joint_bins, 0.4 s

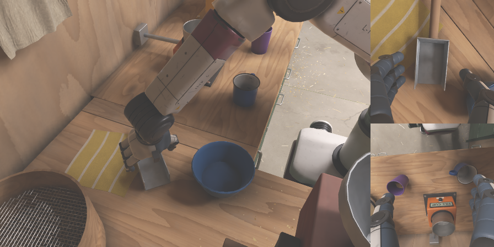R joints 156 29 70 116 -48 -80 -15, 434 -82 296, 0 0 -100, 0 100 0, 126, tips 0 -75 145, 23 74 147, 0 74 147, -23 74 147. L joints 148 19 -27 87 43 -45 -19, 623 455 91, 27 -26 -93, -71 -71 0, 94, tips 0 56 145, 23 -55 147, 0 -55 147, -23 -55 147. Torso joints 129. Camera 334 828 689, 30 -61 -73, -91 -41 -3

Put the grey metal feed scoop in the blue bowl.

128 128 128 128 128 128 128 255 128 128 128 128 128 128 128 128 128 128 128 128 122 130 133 126 130 133 127 176 128 121 128 128 131 128 128 131 128 128 131 128 128
